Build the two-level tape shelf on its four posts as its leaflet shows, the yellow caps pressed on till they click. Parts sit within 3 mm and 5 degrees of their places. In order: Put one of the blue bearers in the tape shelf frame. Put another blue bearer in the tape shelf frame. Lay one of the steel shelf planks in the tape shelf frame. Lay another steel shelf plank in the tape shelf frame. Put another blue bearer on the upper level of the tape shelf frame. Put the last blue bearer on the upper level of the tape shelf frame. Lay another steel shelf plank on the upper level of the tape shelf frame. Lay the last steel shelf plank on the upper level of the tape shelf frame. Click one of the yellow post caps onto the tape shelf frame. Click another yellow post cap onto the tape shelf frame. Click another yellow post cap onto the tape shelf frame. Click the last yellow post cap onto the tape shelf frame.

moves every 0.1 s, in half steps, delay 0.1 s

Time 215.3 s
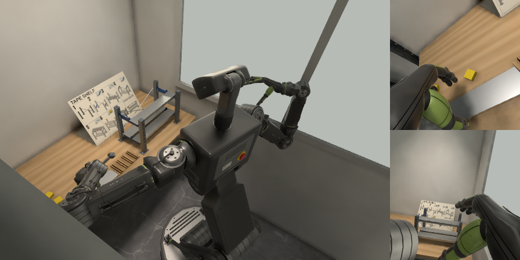C543 R582654481424564488442442557096t515488623i521606624m504606625r487607622l472604602e634713467 L394750405500600500589500455073t515497624i524409626m506409626r490460566l478461559e431665328

L484544473
L494532494
L498516502
hold
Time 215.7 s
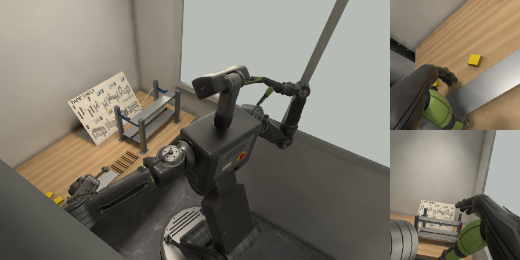C543 R581654481424564488442442557096t515488623i521606624m504606625r487607622l472604602e634713467 L389760398500600500587500451073t515497624i523409626m506409626r490460566l478461559e431666328

hold
hold
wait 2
L500498506
hold
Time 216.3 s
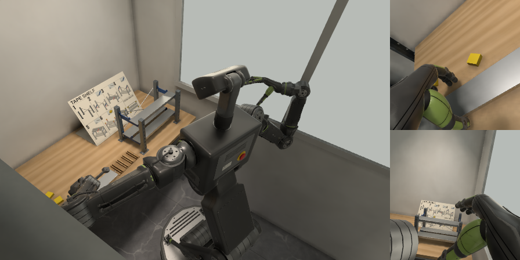C543 R581654481424564488442442557096t515488623i521606624m504606625r487607622l472604602e634713467 L389760398500600500587500451073t515497624i523409626m506409626r490460566l478461559e430666328

hold
hold
L502502500
L502506500
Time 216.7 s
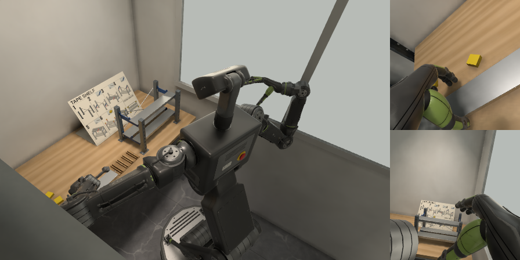C543 R581654481424564488442442557096t515488623i521606624m504606625r487607622l472604602e634713467 L389760398500600500587500451073t515497624i523409626m506409626r490460566l478461559e430666329

L502510500
L500510500
L500510500
L500510500
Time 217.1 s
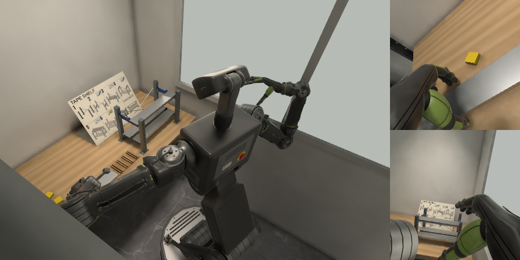C543 R581654481424564488442442557096t515488623i521606624m504606625r487607622l472604602e634713467 L390763398500600500587500451073t515497624i523409626m506409626r490460566l478461559e429666330

L500510500
L500510500
L500510502
L500508502
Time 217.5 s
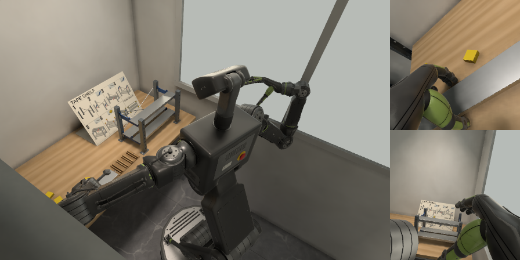C543 R581654481424564488442442557096t515488623i521606624m504606625r487607622l472604602e634713467 L390765398500600500587500451073t515497624i523409626m506409626r490460566l478461559e428666331

hold
hold
hold
Lt500490500i500510500m500511500
Lt500488500i500511500m500512500
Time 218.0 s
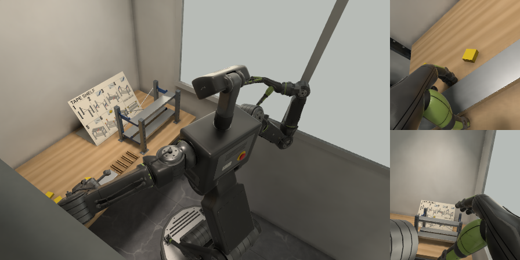C543 R581654481424564488442442557096t515488623i521606624m504606625r487607622l472604602e634713467 L390766398500600500587500451070t515496625i523411626m506411626r490460566l478461559e428666332

Lt500489500i500511500m500512500
Lt500498500i500500499m500502500
Lt501484498i499506499m500507498r500500498l501500499
Lt502467493i499514498m499514496r500500497l501499497
Lt504459488i499519497m499519494
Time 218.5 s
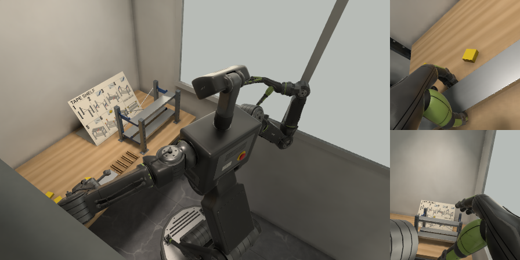C543 R581654481424564488442442557096t515488623i521606624m504606625r487607622l472604602e634713467 L390766398500600500587500451054t515487624i523419625m507419625r490460565l479461559e428666332

Li499519497m499520494r500500497l501499497
L500496502t504458487i498523496m499524493r500500497l501500498
L500488502l500500498
L500476502t503461488i498522496m500523493r500500497l500500498
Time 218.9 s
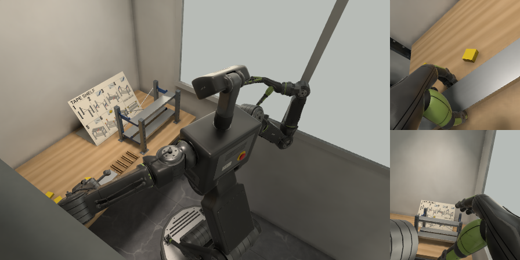C543 R581654481424564488442442557096t515488623i521606624m504606625r487607622l472604602e634713467 L390766398500600500587500451052t515486624i523419625m506419625r490460561l479460555e428666332

L500464502t502465491i499518498m500519495l500500498
L500458502t501470493i500515498m500516496r500499497l500499498
L500468500t501475495i500513499m500514497l500499498
L500480502t501478496i500512499m500513497r500499498
